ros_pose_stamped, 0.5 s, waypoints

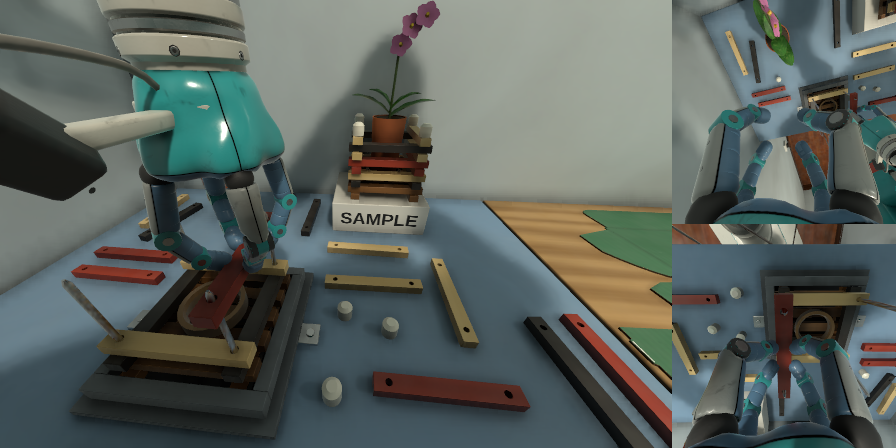R 326 -29 123, 1 1 -100, 97 25 1, 20, tips 0 -17 122, 17 0 121, 0 17 122, -17 0 121. L 537 61 328, 0 0 -100, 0 -100 0, 43, tips 0 28 123, 28 0 123, 0 -28 123, -28 0 123. Base. Head -25 33. Camera 158 -38 245, 76 -35 -54, -42 -91 0
right_pose: {position: {x: 0.3258, y: -0.0293, z: 0.1233}, orientation: {x: -0.611, y: -0.792, z: -0.005, w: 0.000}}
right_gripper: {position: 0.0205}
right_thumb: {thumb_x: 0.0000, thumb_y: -0.0168, thumb_z: 0.1217}
right_index: {index_x: 0.0171, index_y: 0.0000, index_z: 0.1212}
right_middle: {middle_x: 0.0000, middle_y: 0.0171, middle_z: 0.1216}
right_ring: {ring_x: -0.0168, ring_y: 0.0000, ring_z: 0.1215}
left_pose: {position: {x: 0.5371, y: 0.0615, z: 0.3278}, orientation: {x: -1.000, y: -0.001, z: -0.002, w: 0.001}}
left_gripper: {position: 0.0434}
left_thumb: {thumb_x: 0.0000, thumb_y: 0.0285, thumb_z: 0.1233}
left_index: {index_x: 0.0283, index_y: 0.0000, index_z: 0.1227}
left_middle: {middle_x: 0.0000, middle_y: -0.0284, middle_z: 0.1227}
left_ring: {ring_x: -0.0283, ring_y: 0.0000, ring_z: 0.1227}
base: {forward: 0.0000, left: 0.0000, turn_left: 0.000}
head: {pan: -0.436, tilt: 0.575}

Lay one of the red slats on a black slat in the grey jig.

right_pose: {position: {x: 0.3264, y: -0.0285, z: 0.0726}, orientation: {x: -0.611, y: -0.792, z: -0.006, w: 0.001}}
right_gripper: {position: 0.0056}
right_thumb: {thumb_x: 0.0000, thumb_y: -0.0043, thumb_z: 0.1151}
right_index: {index_x: 0.0001, index_y: 0.0010, index_z: 0.1123}
right_middle: {middle_x: -0.0020, middle_y: -0.0019, middle_z: 0.1106}
right_ring: {ring_x: 0.0022, ring_y: 0.0010, ring_z: 0.1114}
left_pose: {position: {x: 0.5373, y: 0.0616, z: 0.3276}, orientation: {x: -1.000, y: -0.001, z: -0.002, w: 0.001}}
left_gripper: {position: 0.0438}
left_thumb: {thumb_x: 0.0000, thumb_y: 0.0286, thumb_z: 0.1226}
left_index: {index_x: 0.0287, index_y: 0.0000, index_z: 0.1228}
left_middle: {middle_x: 0.0000, middle_y: -0.0287, middle_z: 0.1228}
left_ring: {ring_x: -0.0287, ring_y: 0.0000, ring_z: 0.1228}
head: {pan: -0.434, tilt: 0.574}
